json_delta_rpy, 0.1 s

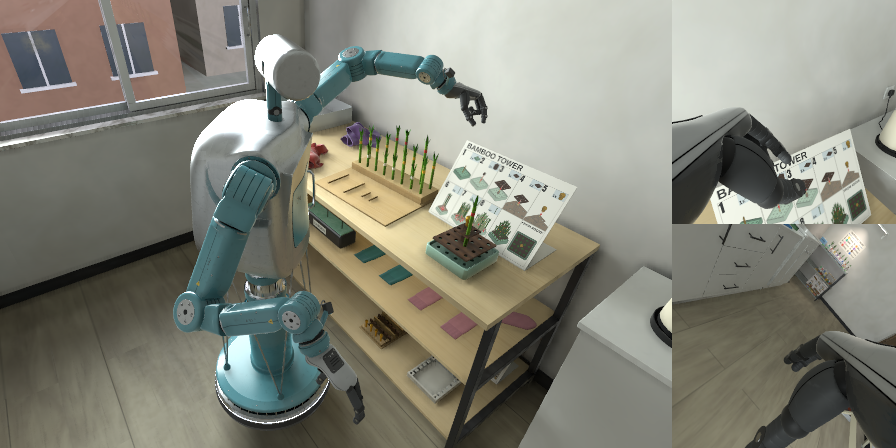R 324 -502 58, 0 -1 -100, 82 -58 0, 96, tips 15 -12 123, 21 106 124, 4 106 125. L 649 301 403, 40 -51 -76, -82 -57 -5, 13, tips 15 -27 125, 16 -66 125, 7 -44 74. Base. Camera 372 -1024 879, -10 81 -57, 99 14 2

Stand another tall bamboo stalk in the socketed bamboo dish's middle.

{"left": {"position": {"x": -14.4, "y": 43.9, "z": 0.5}, "rotation": {"roll": -0.2, "pitch": 1.4, "yaw": 0.9}}}
